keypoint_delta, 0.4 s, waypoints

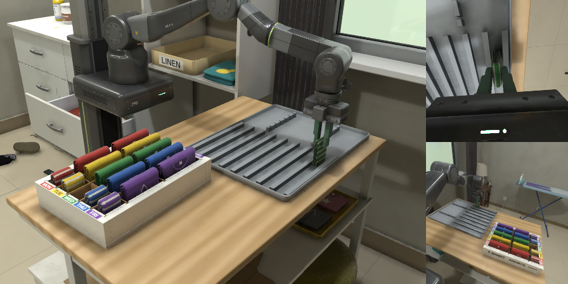R 310 553 1099, 0 100 0, 75 0 -66, 17. Base. Camera 638, 0 45 89, 100 -1 0

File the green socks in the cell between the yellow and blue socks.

R493419498504500496497500502 B500500500
